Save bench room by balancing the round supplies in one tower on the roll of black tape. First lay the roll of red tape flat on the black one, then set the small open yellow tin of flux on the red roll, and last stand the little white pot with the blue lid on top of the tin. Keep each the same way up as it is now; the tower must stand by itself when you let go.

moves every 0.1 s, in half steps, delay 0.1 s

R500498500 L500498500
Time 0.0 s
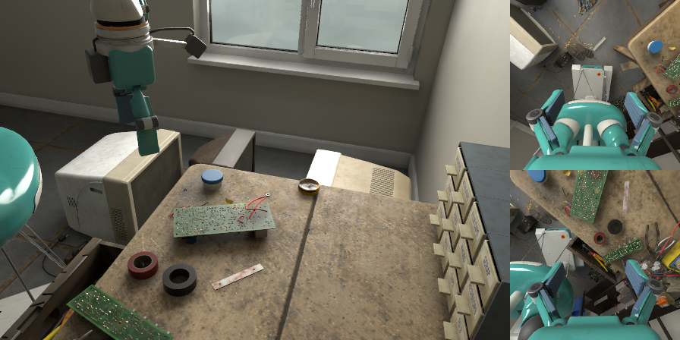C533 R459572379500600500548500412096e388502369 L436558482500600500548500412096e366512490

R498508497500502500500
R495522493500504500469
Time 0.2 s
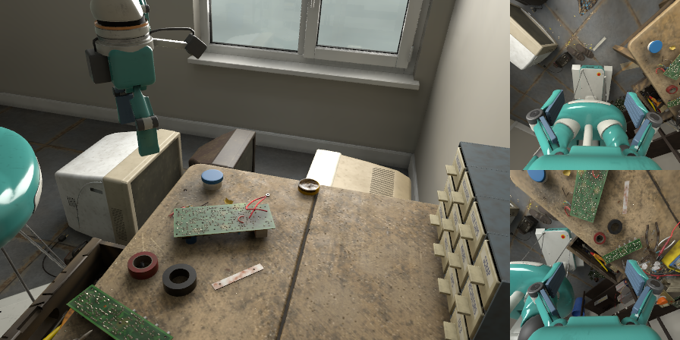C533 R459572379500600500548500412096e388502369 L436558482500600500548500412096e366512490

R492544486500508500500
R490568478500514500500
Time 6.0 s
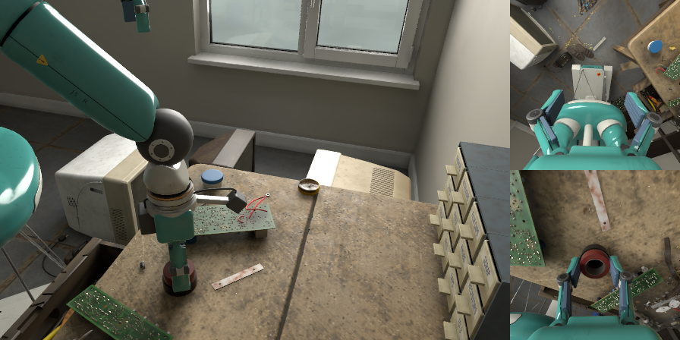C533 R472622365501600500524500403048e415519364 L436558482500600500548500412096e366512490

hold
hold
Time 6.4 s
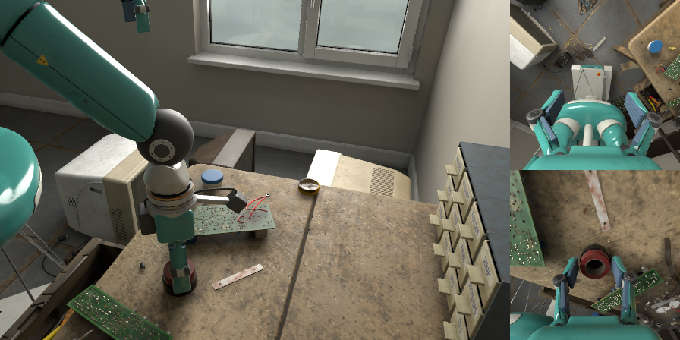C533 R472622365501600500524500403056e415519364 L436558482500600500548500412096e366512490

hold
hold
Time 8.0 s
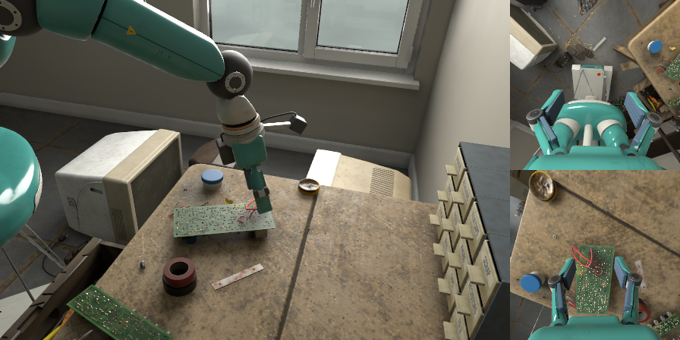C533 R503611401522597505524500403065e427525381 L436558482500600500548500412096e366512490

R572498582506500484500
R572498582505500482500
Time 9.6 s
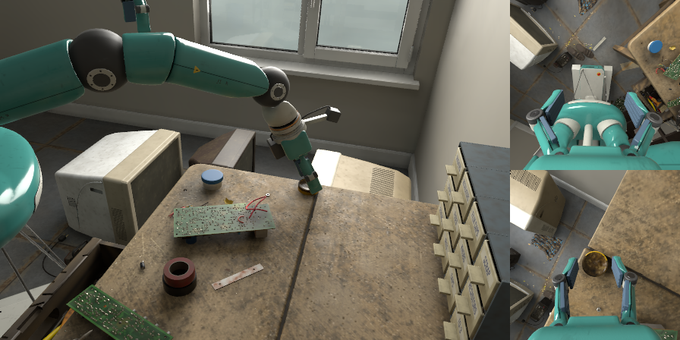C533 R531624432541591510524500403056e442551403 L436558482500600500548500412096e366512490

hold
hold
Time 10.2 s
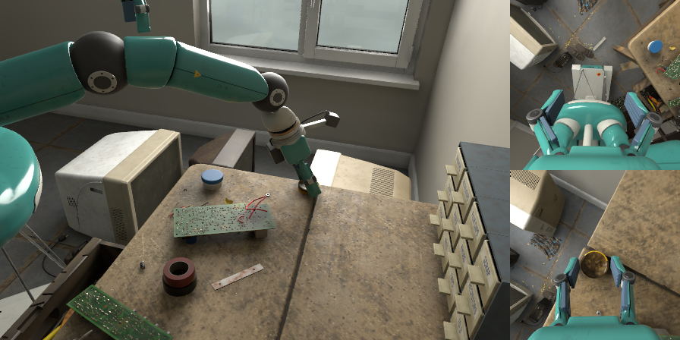C533 R531625432541591510524500403049e442552403 L436558482500600500548500412096e366512490

R500496500
hold
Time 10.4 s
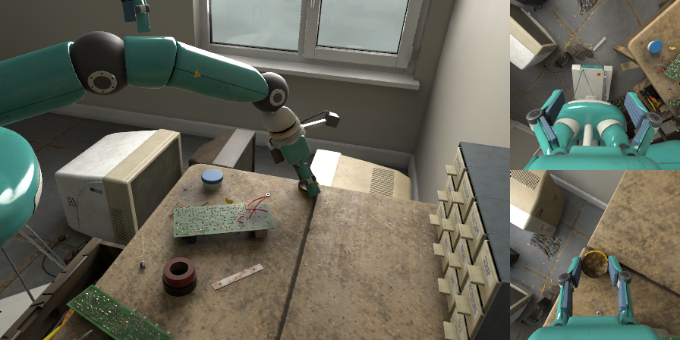C533 R531625432541591510524500403045e442552403 L436558482500600500548500412096e366512490

hold
hold
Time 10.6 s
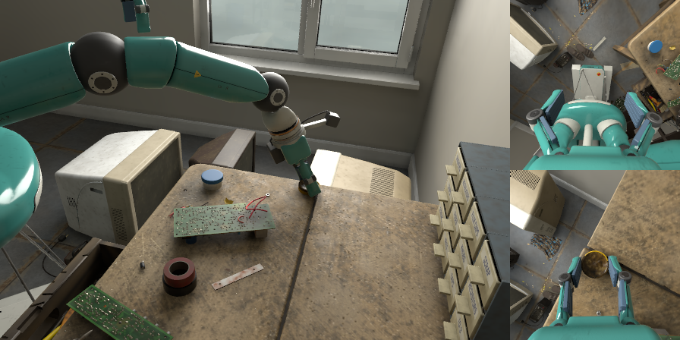C533 R531625432541591510524500403045e442553403 L436558482500600500548500412096e366512490

R497478500
R497456500
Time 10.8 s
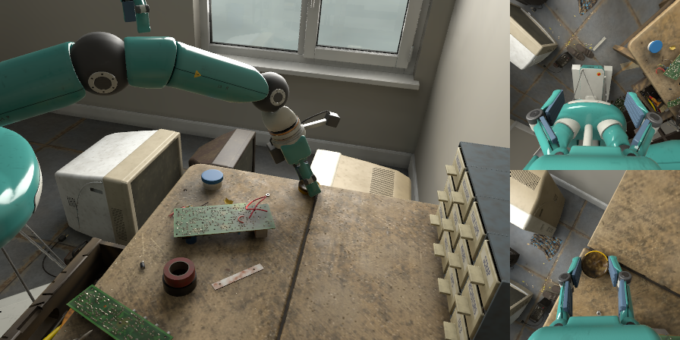C533 R531625432541591510524500403045e442553403 L436558482500600500548500412096e366512490

R493428493
R482414481500502500500
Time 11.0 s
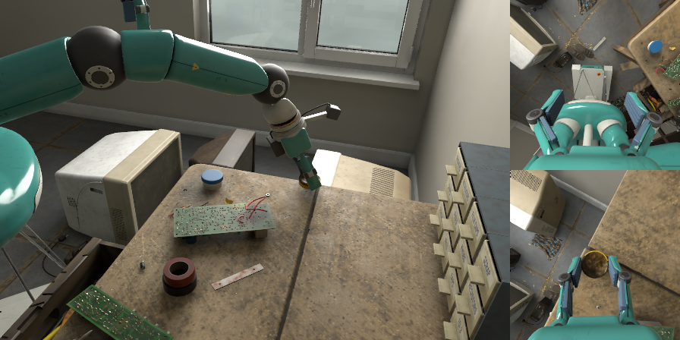C533 R531620432541591510524500403045e441550402 L436558482500600500548500412096e366512490

R463422460500506500500
R443446440500510500500
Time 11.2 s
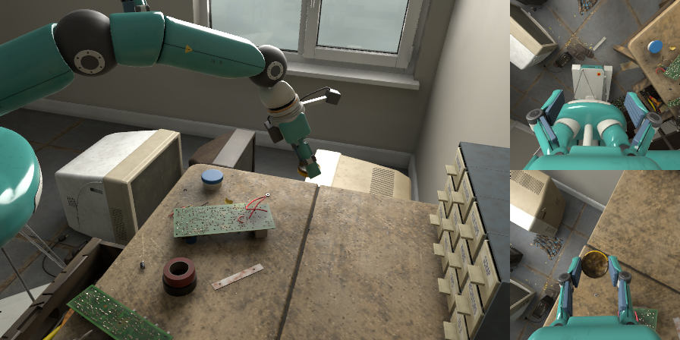C533 R529610429541591509523500403045e439544401 L436558482500600500548500412096e366512490

R433470425500512500500
R430486420500512500500
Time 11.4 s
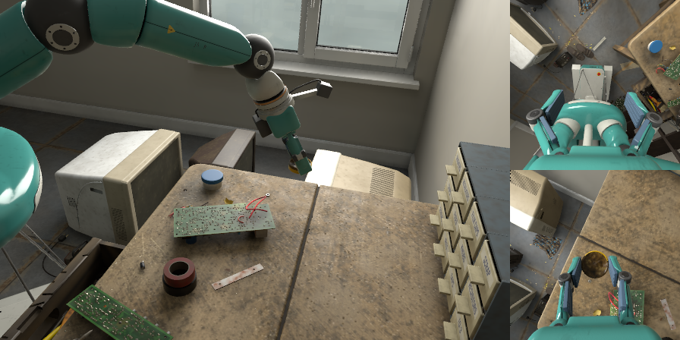C533 R522606422542590508519500402045e434535395 L436558482500600500548500412096e366512490

R427492419501512502500
R426492422501512502500
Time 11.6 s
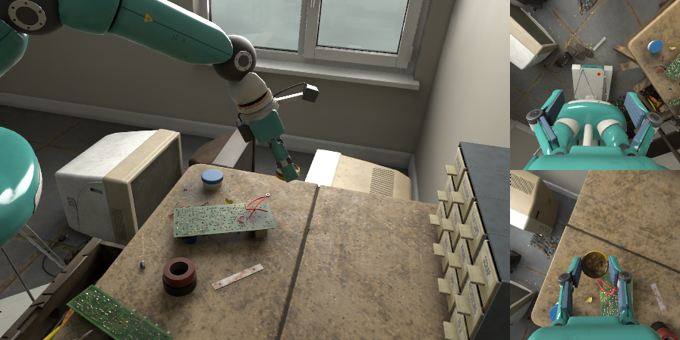C533 R517605416543590506515500401045e429527388 L436558482500600500548500412096e366512490

R428492421500512503500
R428494421498512501500
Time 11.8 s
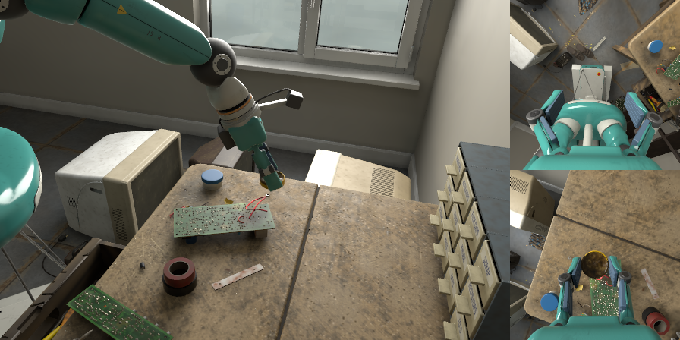C533 R509604407543590505511501401045e423520382 L436558482500600500548500412096e366512490

R428492421498512501500
R428492421498512501500
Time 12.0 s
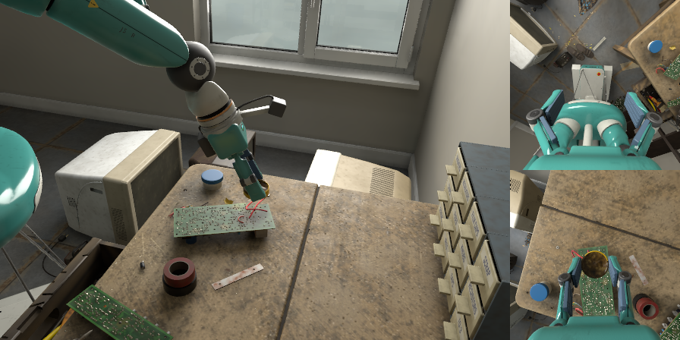C533 R499604397543590503505500400045e417516377 L436558482500600500548500412096e366512490

R428492421501512502500
R427492419501512502500
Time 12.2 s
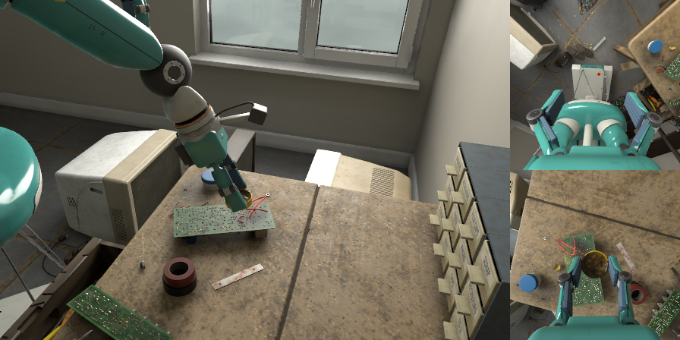C533 R492603388543590500501500400045e410512373 L436558482500600500548500412096e366512490

R427492419498512501500
R429494423498512501500
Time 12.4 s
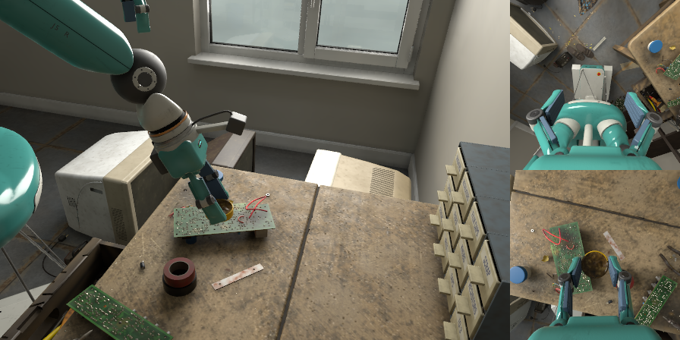C533 R484603380543590499497501400045e403509369 L436558482500600500548500412096e366512490

R436500430500510500500
R446508440500510500500
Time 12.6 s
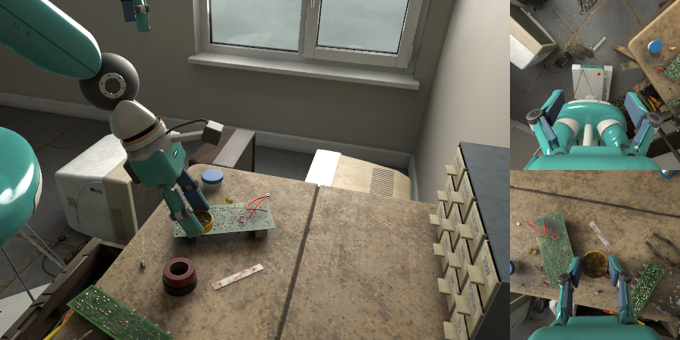C533 R477602372543590497492500400045e397506367 L436558482500600500548500412096e366512490

R466516462
R485520481
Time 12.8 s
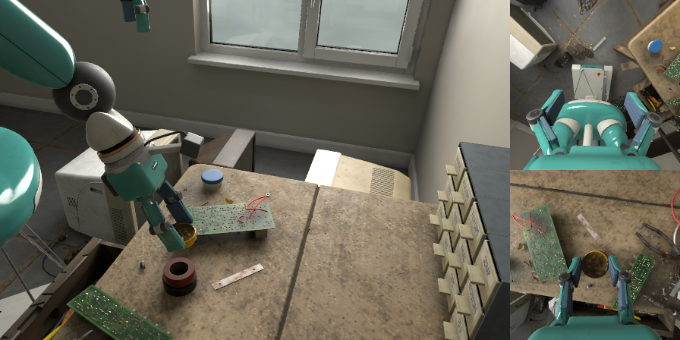C533 R471604366543590496489501401045e392504365 L436558482500600500548500412096e366512490

R497514495500500503500
hold
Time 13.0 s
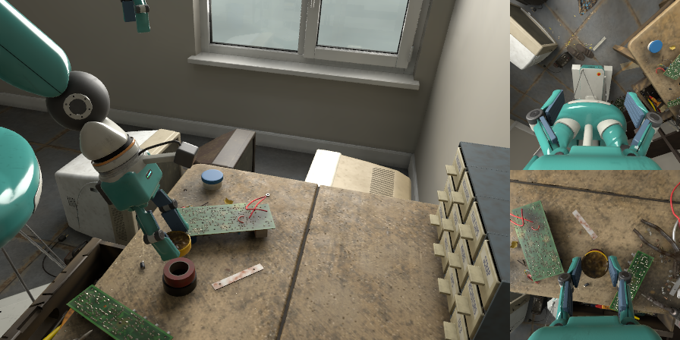C533 R470606365542590496489500401045e392505365 L436558482500600500548500412096e366512490

R500498500
hold
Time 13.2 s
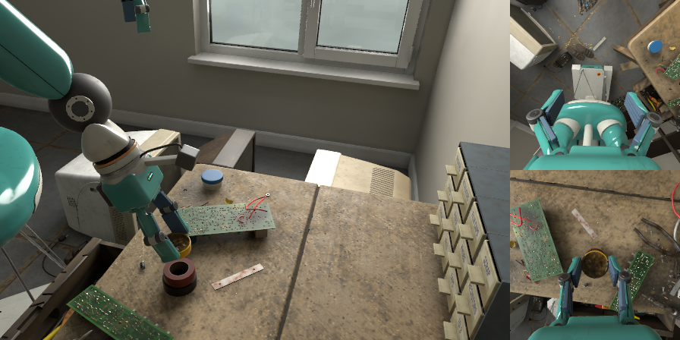C533 R471607365542591496489500401045e393505365 L436558482500600500548500412096e366512490

hold
hold
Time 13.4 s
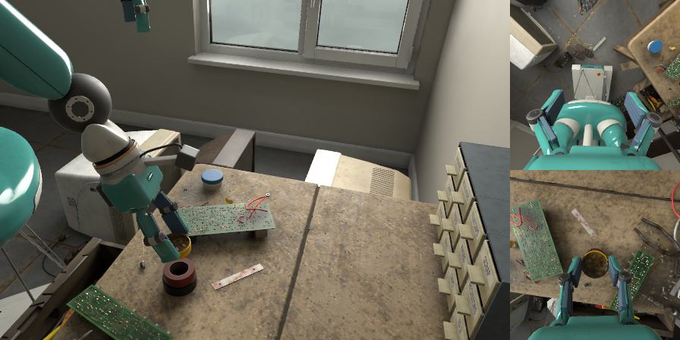C533 R471607365542591496489500401045e393505365 L436558482500600500548500412096e366512490

R498514501
R498530501
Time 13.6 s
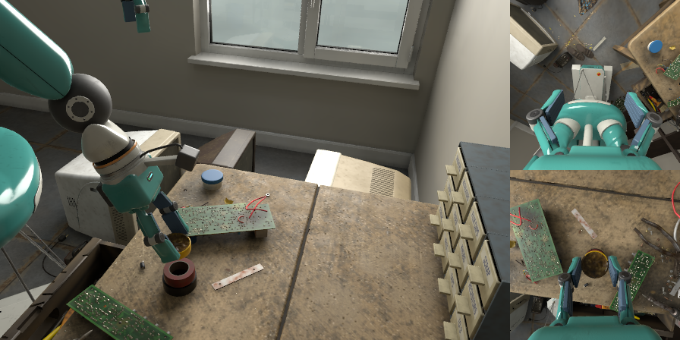C533 R471607365542591496489500401045e393505365 L436558482500600500548500412096e366512490

R500538500
R500534500
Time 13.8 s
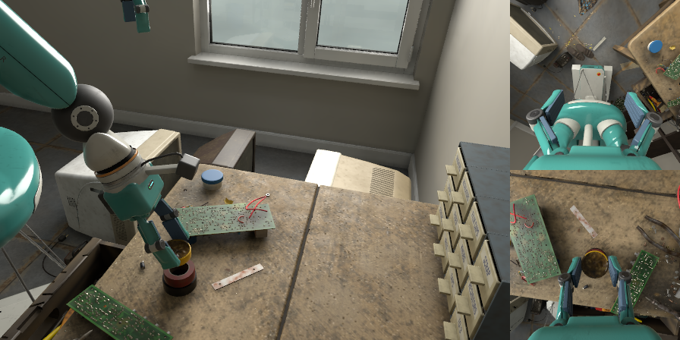C533 R470611365542591496489500401045e395506364 L436558482500600500548500412096e366512490

R500526500
R500516500
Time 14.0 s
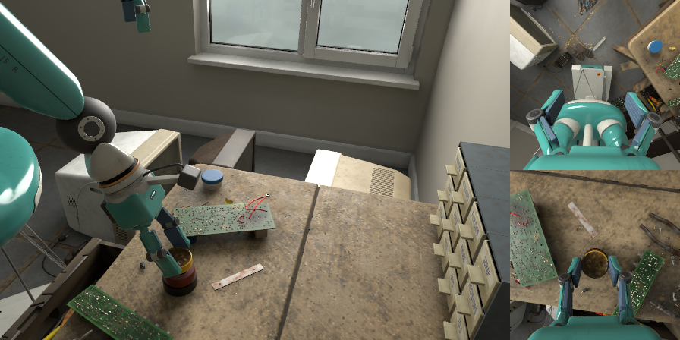C533 R471615365542591496489500401045e398508364 L436558482500600500548500412096e366512490

R499508498
hold
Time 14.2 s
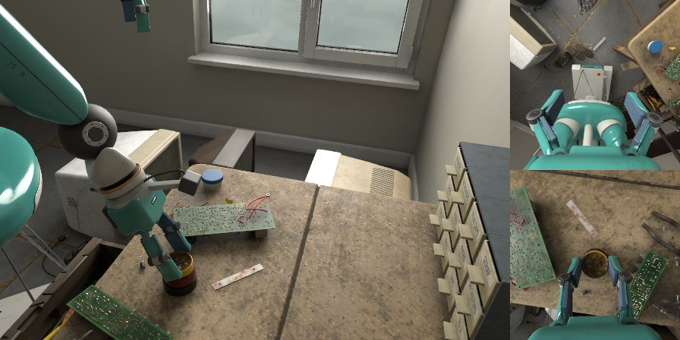C533 R471617365542591496489500401045e400509364 L436558482500600500548500412096e366512490

hold
hold
R498498501500500500518
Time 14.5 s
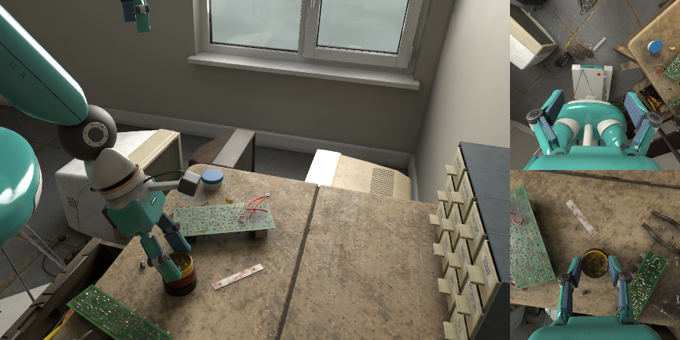C533 R471617365542591496489500401045e400509364 L436558482500600500548500412096e366512490

hold
R500498500
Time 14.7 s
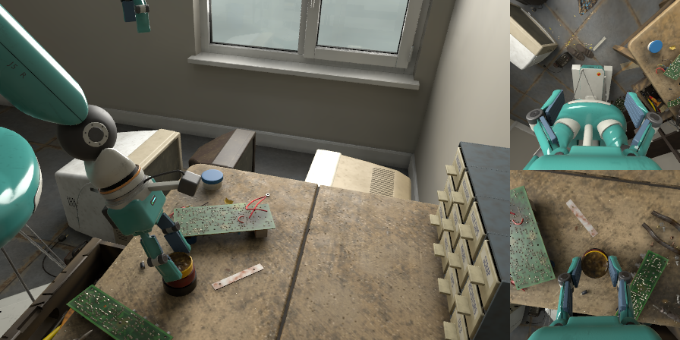C533 R471617365542591496489500401045e400509364 L436558482500600500548500412096e366512490

hold
hold
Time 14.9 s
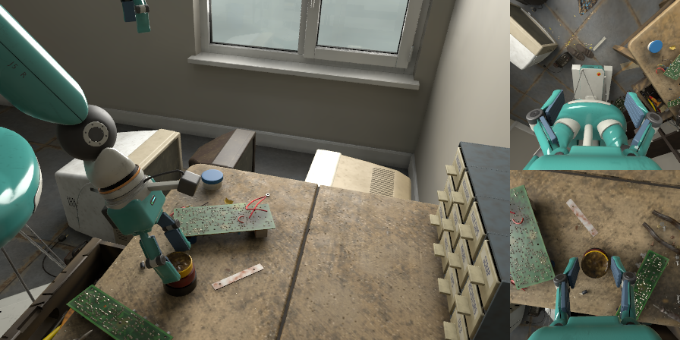C533 R470617365542591496489500401060e400509364 L436558482500600500548500412096e366512490

hold
hold
hold
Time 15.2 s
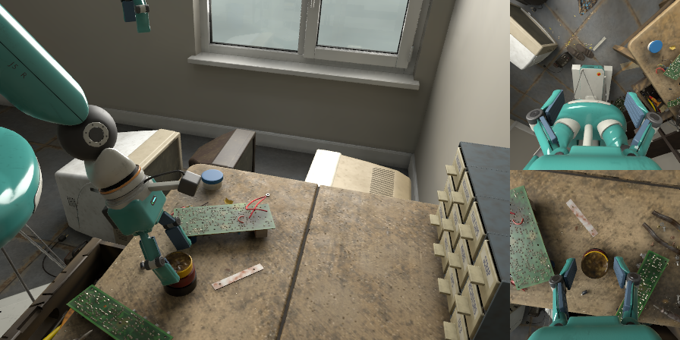C533 R471617365542591496489500401063e400509364 L436558482500600500548500412096e366512490

R500478503
R501458512
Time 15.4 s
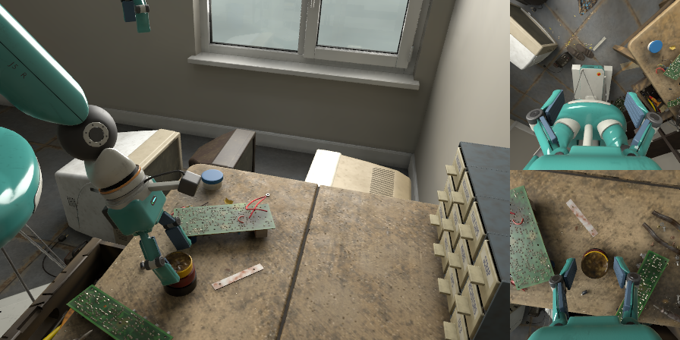C533 R471617365542591496489500401063e400509364 L436558482500600500548500412096e366512490

R505452545502502506500
R508462582502502513500
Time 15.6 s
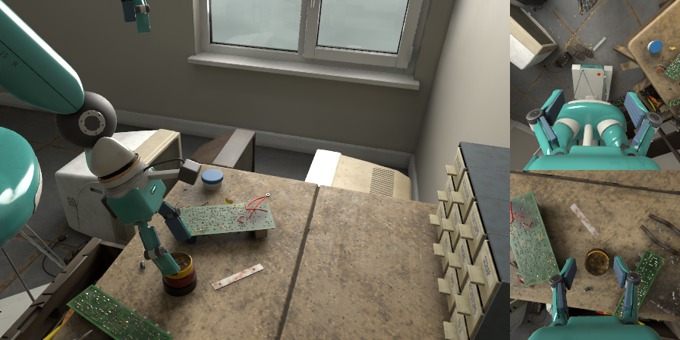C533 R471612367541591495489500401063e397507364 L436558482500600500548500412096e366512490

R514478605503502518500
R513492610504504519500
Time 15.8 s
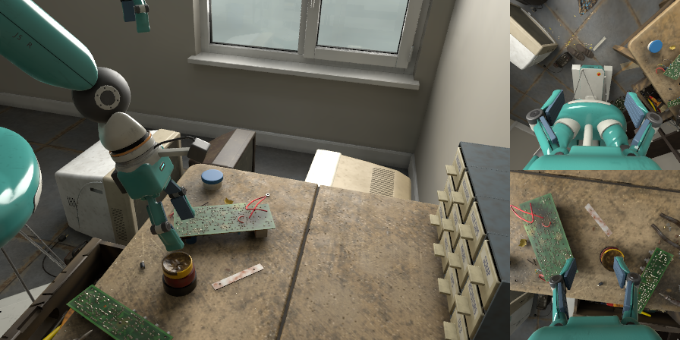C533 R472608377536593496488500401063e397506367 L436558482500600500548500412096e366512490

R513500613505504521500
R513502613505504521500
